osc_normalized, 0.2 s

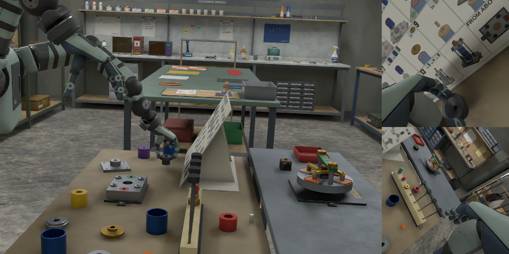R 340 -447 372, 0 0 -100, 100 0 0, 81, tips 13 -10 103, 18 89 104, 3 90 105, -11 90 102. L 604 221 51, 0 -1 -100, -100 1 0, 40, tips 13 -10 105, 20 -63 105, 5 -63 105, -9 -34 49. Base. Camera 334 -1346 502, 22 95 -21, 98 -21 4

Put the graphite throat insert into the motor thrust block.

[0.000, 0.000, 0.000, 0.000, 0.000, 0.000, -1.00, 0.000, 0.000, 0.000, 0.000, 0.000, 0.000, 0.000, 0.000, 0.000, 0.000, 0.000, 0.000, -0.134, -0.205, 0.091, 0.000, 0.000, 0.000, 0.37, 0.000, 0.000, 0.000, 0.000, 0.000, 0.000, 0.000, 0.000, 0.000, 0.000, 0.000, 0.000, 0.000, 0.000, 0.000]
